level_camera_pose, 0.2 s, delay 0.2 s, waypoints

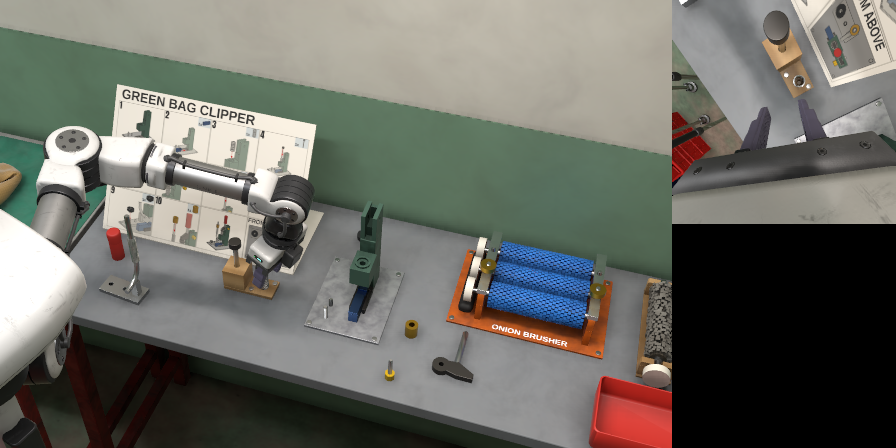R -119 1198 1139, -24 96 16, 57 0 82, 40. Base. Camera 1291, 0 69 73, 100 -1 0
R470799535476596516557500582040 B500500500

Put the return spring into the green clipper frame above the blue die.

R469803545474596513546500589040
